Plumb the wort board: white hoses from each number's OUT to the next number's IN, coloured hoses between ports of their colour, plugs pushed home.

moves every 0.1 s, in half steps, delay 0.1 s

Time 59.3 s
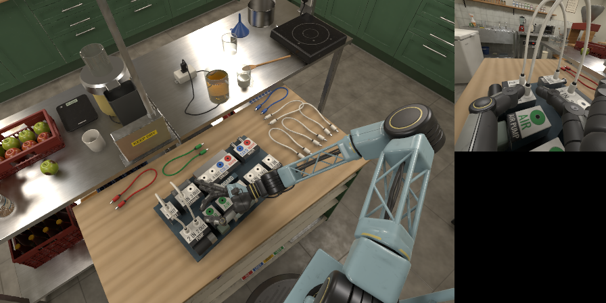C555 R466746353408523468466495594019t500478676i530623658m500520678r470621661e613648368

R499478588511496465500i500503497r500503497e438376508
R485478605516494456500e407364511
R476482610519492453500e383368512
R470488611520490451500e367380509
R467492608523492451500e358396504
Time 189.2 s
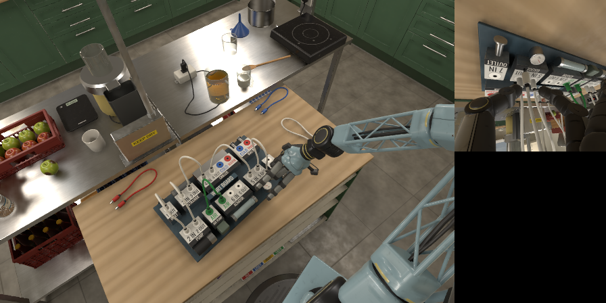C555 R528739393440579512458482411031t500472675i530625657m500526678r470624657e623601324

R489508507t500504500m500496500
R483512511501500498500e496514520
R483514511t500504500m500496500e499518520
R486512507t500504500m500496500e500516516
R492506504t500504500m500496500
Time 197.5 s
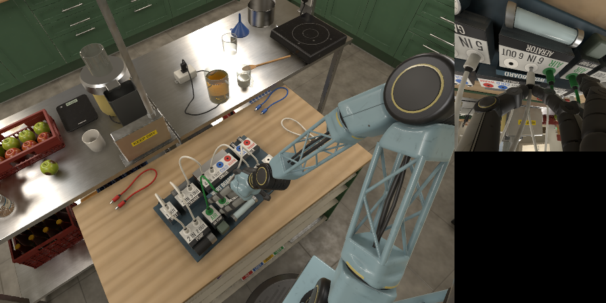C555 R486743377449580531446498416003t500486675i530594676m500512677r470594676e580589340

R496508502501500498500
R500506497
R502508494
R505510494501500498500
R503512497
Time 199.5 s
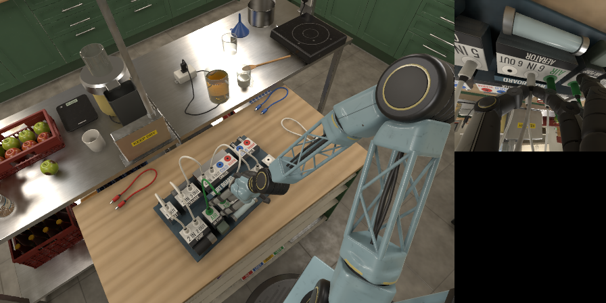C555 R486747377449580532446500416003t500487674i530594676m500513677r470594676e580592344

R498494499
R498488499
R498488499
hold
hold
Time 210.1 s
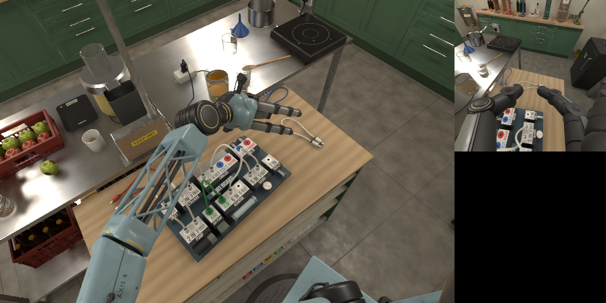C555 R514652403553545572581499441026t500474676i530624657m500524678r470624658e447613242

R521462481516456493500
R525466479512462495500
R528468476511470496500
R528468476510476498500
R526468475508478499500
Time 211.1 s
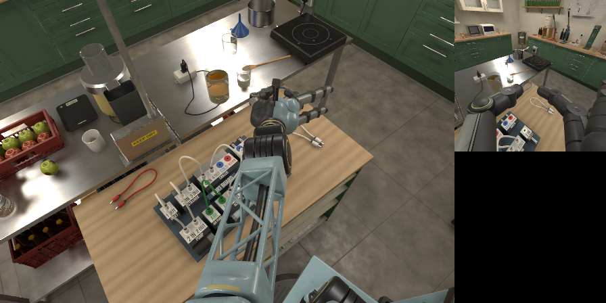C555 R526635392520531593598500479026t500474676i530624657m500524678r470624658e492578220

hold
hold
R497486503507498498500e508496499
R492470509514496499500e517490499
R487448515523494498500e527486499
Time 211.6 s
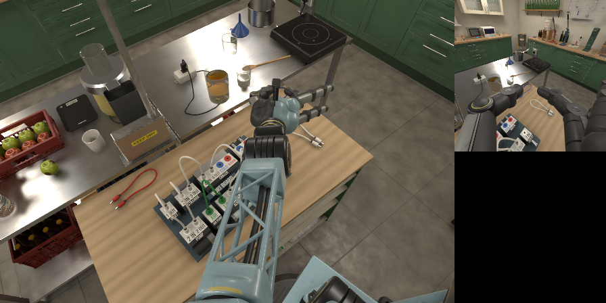C555 R525632393519526595598500480026t500474676i530624657m500524678r470624658e493578220

R483432517529492496500e540480502
R480422515535490496500e556472502
R483420511535490496500e550474506
R492430506531494497500e525488505
R506444500525502495500e490504502
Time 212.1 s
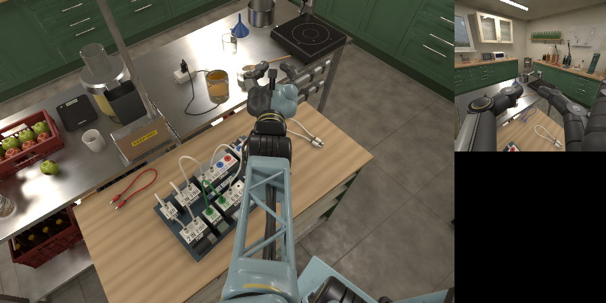C555 R521615396513502599599501487026t500474676i530624657m500524678r470624658e502573220

R533458491519516493500e447524498
R560470485514528493500e410546498
R576488481505534494500e385566500
R583506476497538495500e367582509
R581522472490538497500e362594518
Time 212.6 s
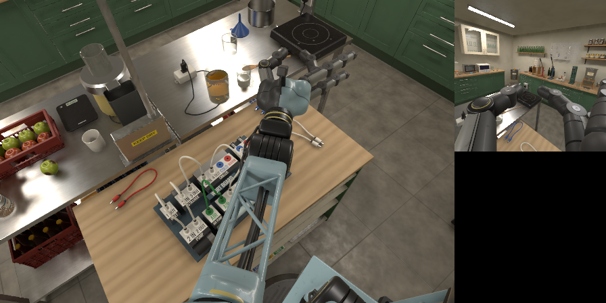C555 R534607393531490595595497469026t500474676i530624657m500524678r470624658e488581220

R571532471484536500500e365602527
R563538469482532503500e377606535
R554542470479528503500e390602538
R547546469478526505500e395608548
R540552468475522505500e396616559
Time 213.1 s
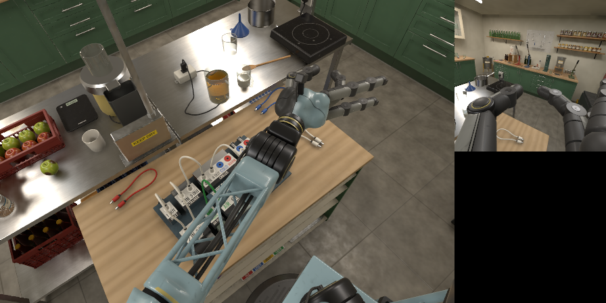C555 R550616385555503583583491445026t500474676i530624657m500524678r470624658e459603226

R533562467472520508500e402620567
R528572463467520511500e420608564
R518580463464516514500e448578550
R505584463462510518500
R491586464461504519500
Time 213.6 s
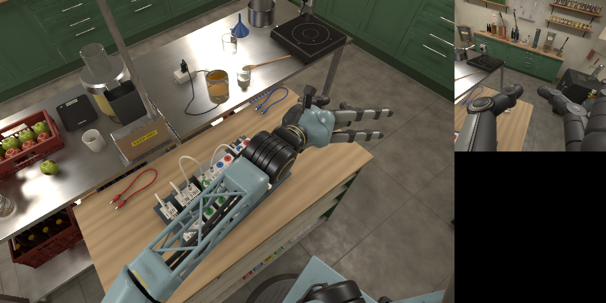C555 R557635376566528570575482437026t500474676i530624657m500524678r470624658e439628239

R476584469461498522500
R462582473464492524500
R450576479467486527500
R439570485470480527500
R431560492474476528500
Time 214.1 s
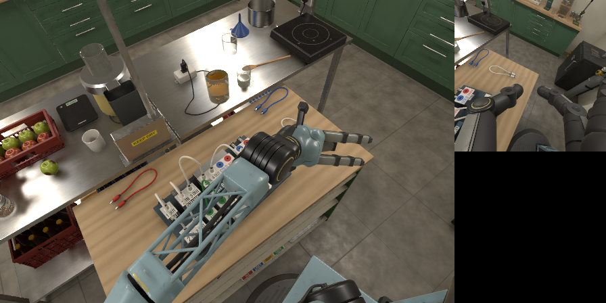C555 R546658368550563559584480449026t500474676i530624657m500524678r470624658e444620234

R429548498481476526500
R436534501488478524500
R449522504493482518500
R468512504495488512500
R483504501498494506500
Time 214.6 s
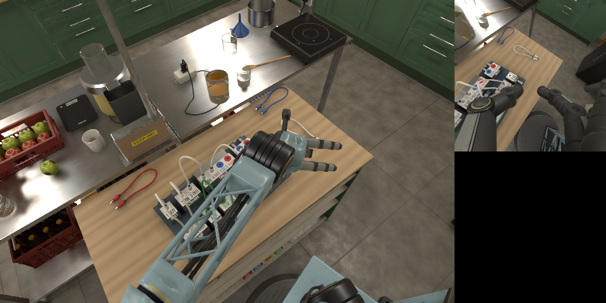C555 R531667369529576559594491466026t500474676i530624657m500524678r470624658e456606227

hold
hold
hold
hold
R501502511497508500500
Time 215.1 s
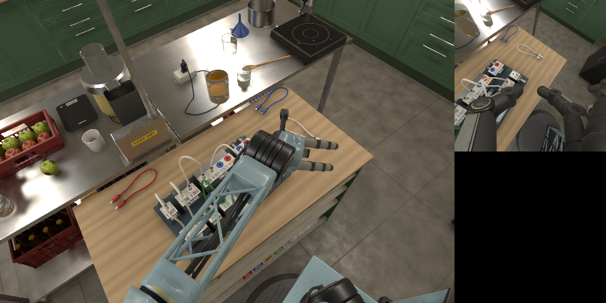C555 R530667369527576559594492467026t500474676i530624657m500524678r470624658e457605227

R501504524495520503500
R497504534491534505500e451532577
R497504534489546507500e440550593
R501504530492556506500e431574607
R500510531495562506500
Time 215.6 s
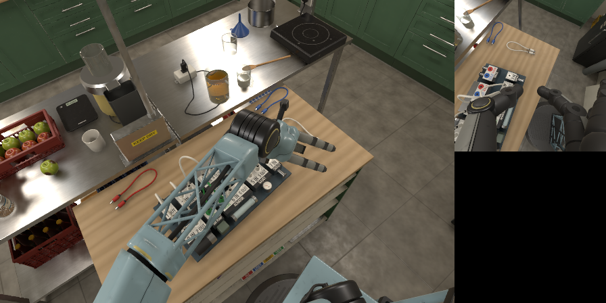C555 R531668375541581542579492439026t500474676i530624657m500524678r470624658e444616247

R500512534500564503500
R504514532504564498500
R504518532506566492500
R503518531507568488500
R504518529504568485500
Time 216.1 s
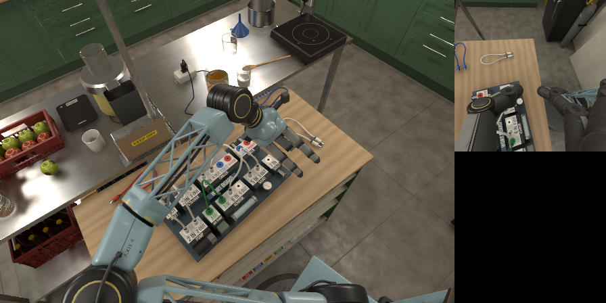C555 R531672382559579518537494407026t500474676i530624657m500524678r470624658e432638270

R505516525503568487500
R505514519502568488500
R504512517501570493500e523560621
R504510514500570497500e536538625
R507508511500570500500e544506613
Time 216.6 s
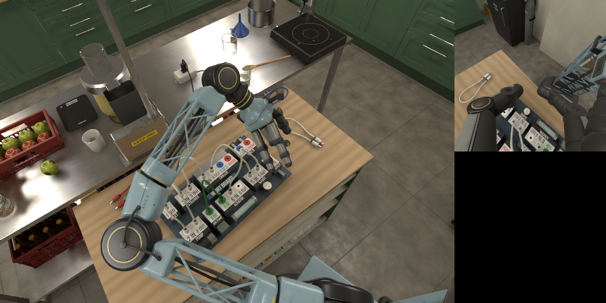C555 R532676386566572480476496403026t500474676i530624657m500524678r470624658e433662301

R506506505503570503500e550488605
R504502501503570505500e554488600
R506502500505570507500e556464586
R507502498506570508500e555422562
R505498494508564506500e552396538
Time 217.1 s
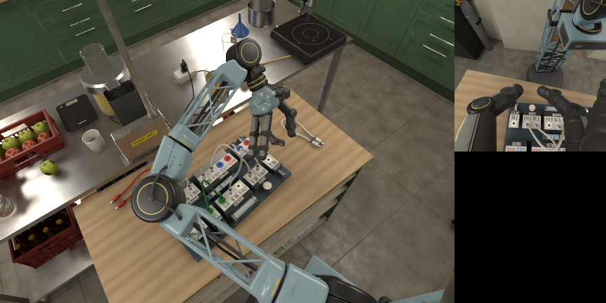C555 R533678387538575446420497440026t500474676i530624657m500524678r470624658e448657330

R504496493508556506500e550384518
R501500496509550505500e550380506
R502500494510552503500e554380501
R505498491513558503500e557388498
R503498490513566503500e554406498
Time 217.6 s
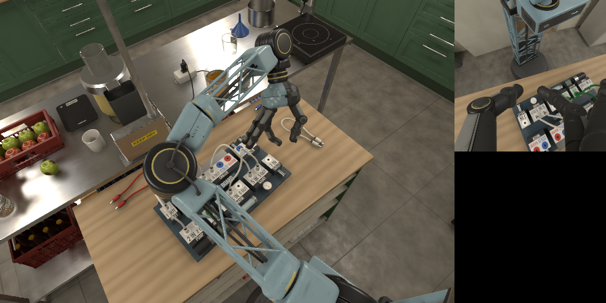C555 R533678385507580440401498485026t500474676i530624657m500524678r470624658e461629332

R502498488514568502500e546424495
R502498488517568499500e541422479
R502498486517568496500e541410464
R503498484515568494500e542402449
R503498484515568492500e541404435
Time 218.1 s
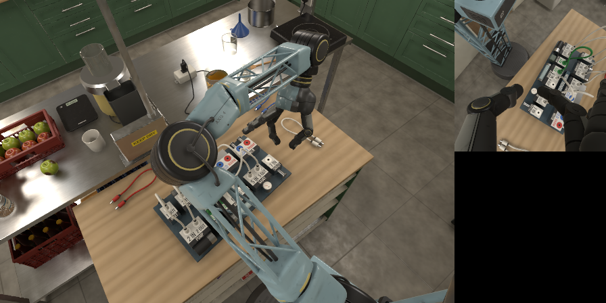C555 R533678382477587457410498544026t500474676i530624657m500524678r470624658e472607326

R499498486515568489500e536410423
R497496482513568487500e525422417
R497498482512568486500e492462428
R499500483511568483500
R497500485508568481500
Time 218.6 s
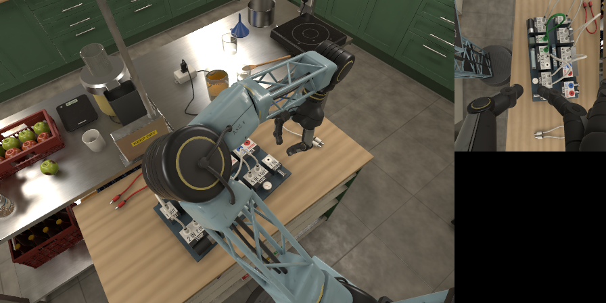C555 R533677379469594485452499588026t500474676i530624657m500524678r470624658e473594309

R496498483507566480500
R497498485504566480500
R494498485502566478500
R494498485498566477500
R496498483495566475500
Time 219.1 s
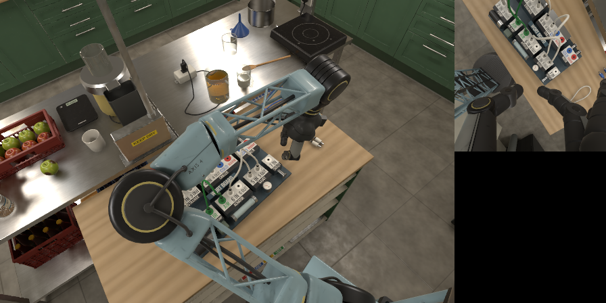C555 R532677375484599503510499600026t500474676i530624657m500524678r470624658e453612301

R496498483491560474500
R496498483488554474500
R496496483487542478500
R497496482489528483500
R497498485492514488500
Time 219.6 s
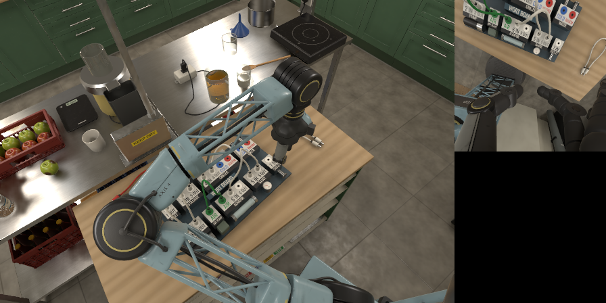C555 R531676371503600498549500587026t500474676i530624657m500524678r470624658e442631301

hold
hold
hold
hold
hold
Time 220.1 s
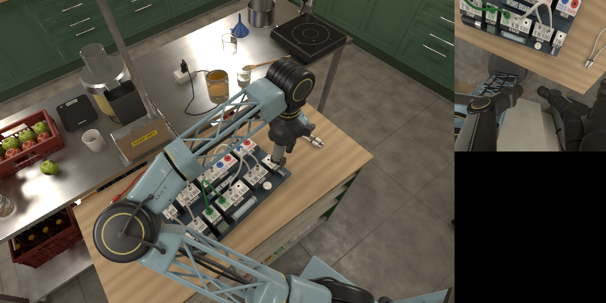C555 R531676369507600496552500585026t500474676i530624657m500524678r470624658e440635301

B497500497
B488500490
B475500479
B462501468
B451502457
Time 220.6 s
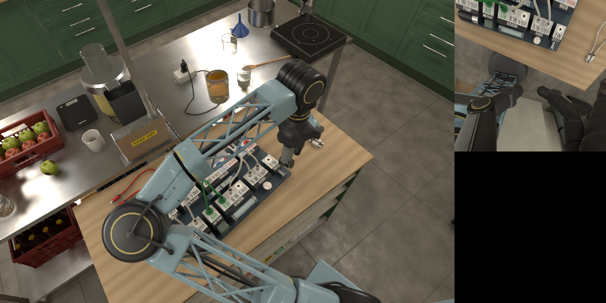C555 R540676366507600495555500583026t500474676i530624657m500524678r470624658e445635301

B442503451
R504498498 B436503447
B433503445
B432504443
B433504444
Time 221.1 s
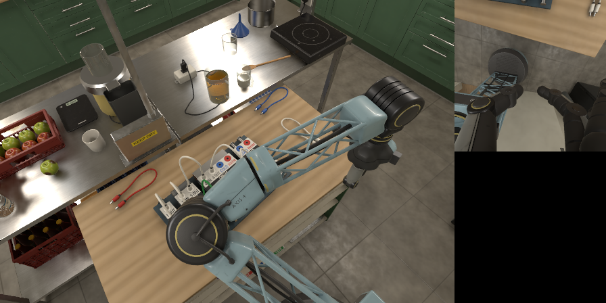C555 R588676343506600494571500570026t500474676i530624657m500524678r470624658e484635299

B437503449
B444502456
B454502462
R497502503498500499500 B465501470
B477501481
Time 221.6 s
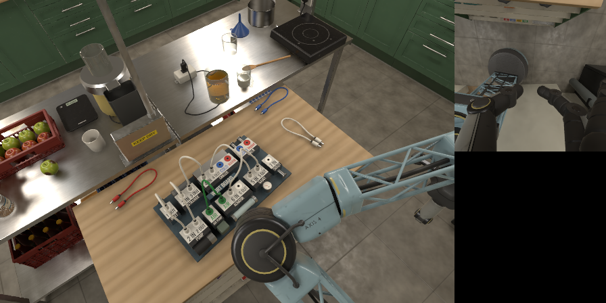C555 R619676320505600493581500559026t500474676i530624657m500524678r470624658e507635292

B491501491
R496500502 B506500489
B522500475
R500502503 B536499457
B546498443
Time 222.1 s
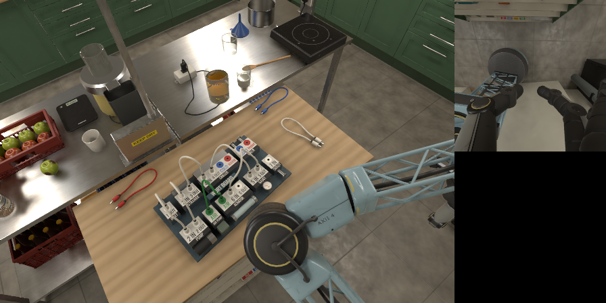C555 R625676320505600493584500554026t500474676i530624657m500524678r470624658e514636296

R503500503 B552497435
B554497435
B550498441
B541498451
B528499466
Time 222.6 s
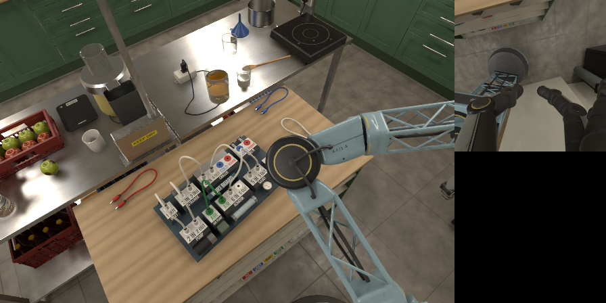C555 R644676338503600491594500533026t500474676i530624657m500524678r470624658e531635342

B514500485
R497500497 B509500506
B516500525
R497500503 B529501542
R495502509 B540502554
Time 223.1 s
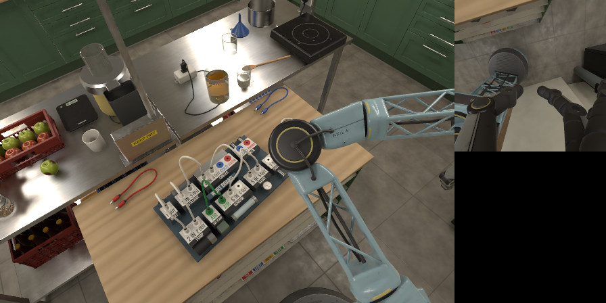C555 R641676346502600492594500535026t500474676i530624657m500524678r470624658e530635348

B546502562
B549503566
B548503566
B544502559
B536502547
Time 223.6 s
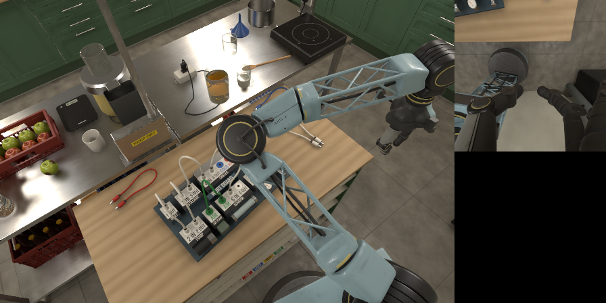C555 R604676379505600492583500556026t500474676i530624657m500524678r470624658e494636354

B525501534
R503498497 B512500518
hold
R507498498
hold
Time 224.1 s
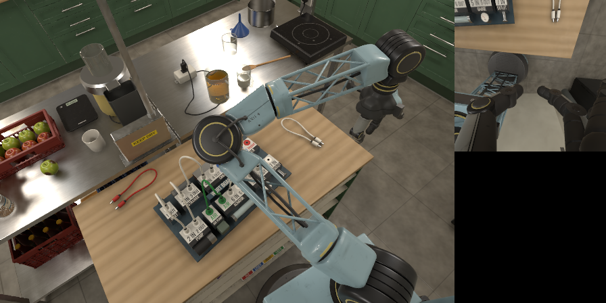C555 R595676386505600493579500561026t500474676i530624657m500524678r470624658e485636354

hold
R521504494 B500500500
R546510489
R578518485502500501500
R602524481503498503500
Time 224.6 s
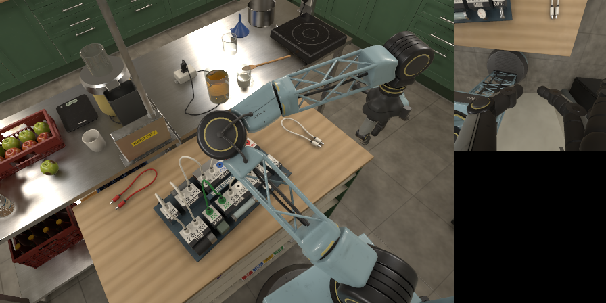C555 R603678384505600493579500561026t500474676i530624657m500524678r470624658e491633359

R623530478506498505500
R633532476509496505500
R631532477510494506500
R625530479512492507500
R608528489510484506500
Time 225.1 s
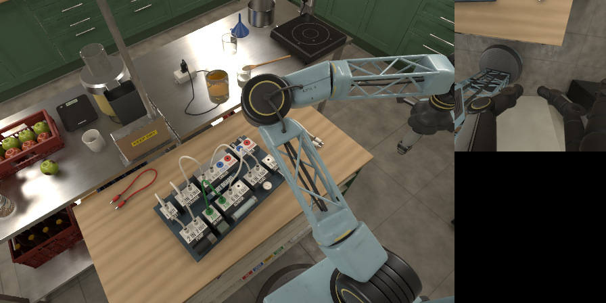C555 R632685379499600499577501564026t500474676i530624657m500524678r470624658e514623371

R591528498509476505500
R565520476506470502500
R545512434501468498500
R542508394503474497500
R549508376501480498500
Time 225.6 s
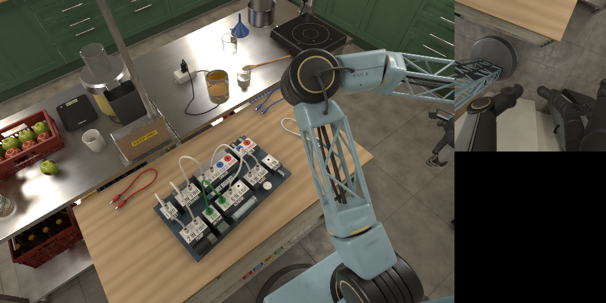C555 R652690367495600503559500581026t500474676i530624657m500524678r470624658e541609375

R561508371502486501500
R565508369500488503500
R563508372500490503500
R560508378500492503500e613454472
R558510387500494503500
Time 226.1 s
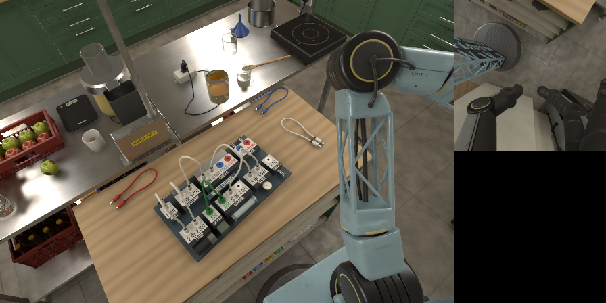C555 R667693334492600505550500587026t500474676i530624657m500524678r470624658e568595369

R554510392500496503500
R547512401500496503500
R536518420502498501500
R516520450500502500500
R482520503498506499500
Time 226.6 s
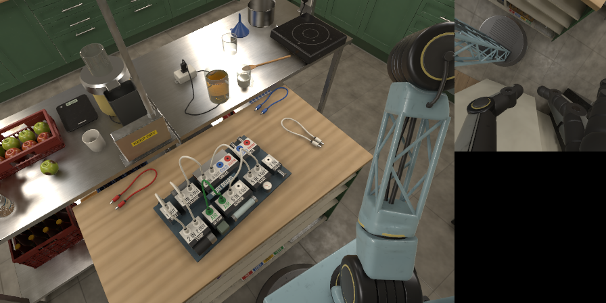C555 R677696312489599507548499588026t500474676i530624657m500524678r470624658e589590363

R453518552497508497500e436518527
R438514581497508497500e400526539
R435512589497508497500e388530537
R433512595497510497500e384538533
R431512601498510496500e380542528
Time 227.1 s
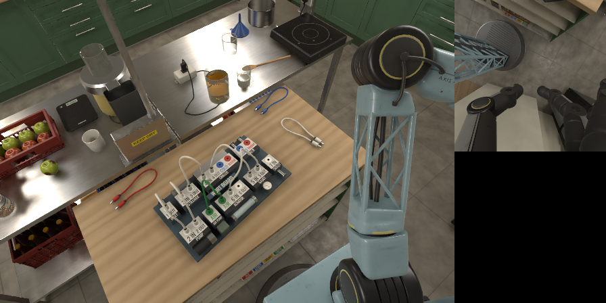C555 R663701330492600505555500584026t500474676i530624657m500524678r470624658e568597370

R430512606498510496500e377548522
R427512609497508497500
R423514613497508497500
R422514618498510496500
R421516619500510497500
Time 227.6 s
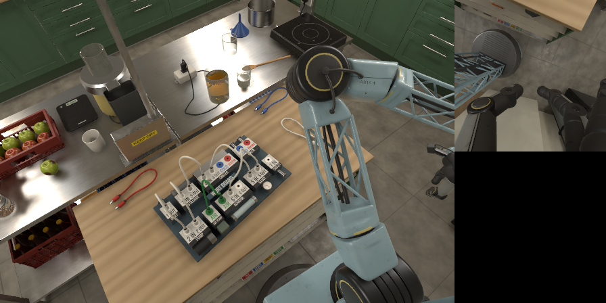C555 R647704356496600502561501579026t500474676i530624657m500524678r470624658e542608375

R423518620500510497500
R423520620500510497500
R424524622498510496500
R424526622497508497500
R425528620498508499500
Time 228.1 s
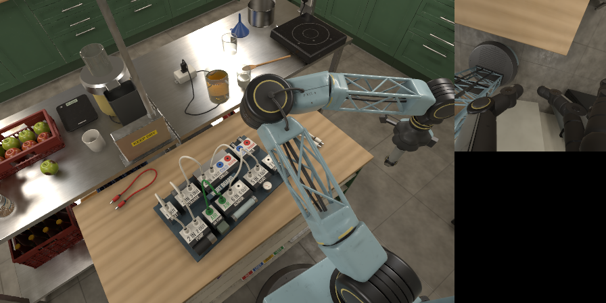C555 R626709387500600500568500574026t500474676i530624657m500524678r470624658e514625373

R425530620500510497500
R424534619500510497500
R425538620498508499500
R428544620498508499500
R431552617500508497500
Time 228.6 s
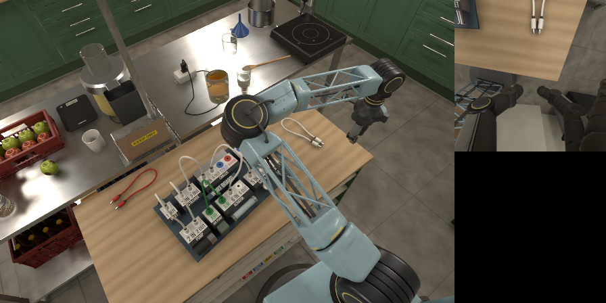C555 R607718417503600496573501568026t500474676i530624657m500524678r470624658e501640371

R429562613500504497500
R440562596498500499500
R463550566500498500500
R482534537e502526510
R489528522503498500500
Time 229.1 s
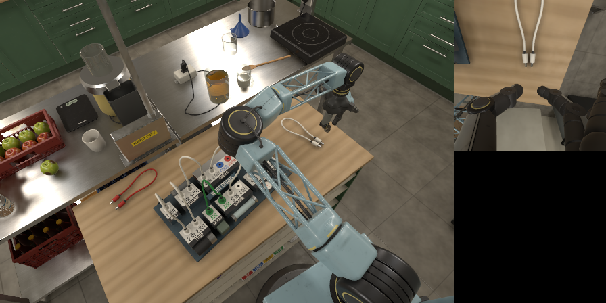C555 R592732440505600493575501567026t500474676i530624657m500524678r470624658e497653373

R489528522
R488528524e499530507
R489526522500500500500e497560510
R486534522500498500500e494588510
R485558524500496500500e495590509
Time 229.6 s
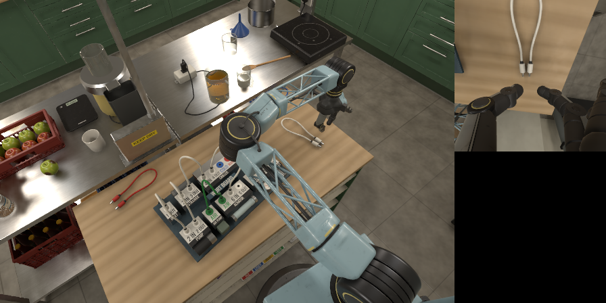C555 R588740446506600494574500568026t500474676i530624657m500524678r470624658e496667376

R488570521500494500500
R493550512
R497520503
hold
hold
